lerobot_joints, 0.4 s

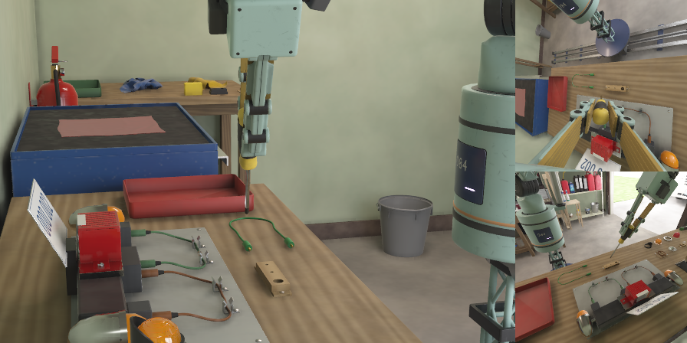R joints -41 49 82 -21 75 56, 693 420 247, -7 -51 -86, 7 86 -51, 31. Torso joints 265. Camera 909 1420 434, -21 -95 -23, -98 22 0
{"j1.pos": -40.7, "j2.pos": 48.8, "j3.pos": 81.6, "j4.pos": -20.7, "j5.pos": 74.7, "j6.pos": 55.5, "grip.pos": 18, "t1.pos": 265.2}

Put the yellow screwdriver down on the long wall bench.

{"j1.pos": -50.1, "j2.pos": 52.3, "j3.pos": 81.8, "j4.pos": -27.9, "j5.pos": 82.6, "j6.pos": 36.5, "grip.pos": 0, "t1.pos": 265.2}
